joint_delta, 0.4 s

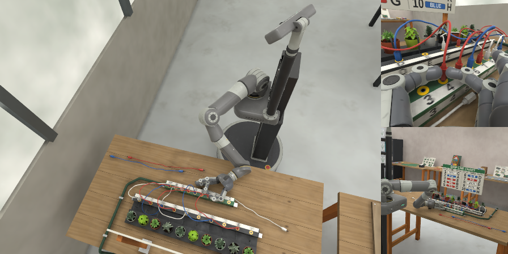R joints -52 87 47 103 46 -122 86, 197 690 64, 61 79 -6, 79 -61 0, 5, tips 0 -16 158, 30 95 176, 0 12 160, -30 102 174. Torso joints 787. Base. Camera 54 1044 1547, 22 -46 -86, -95 -29 -9

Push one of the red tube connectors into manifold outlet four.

R495512491487494508503495t500516489i500500500m500475482r500506496 B500500500
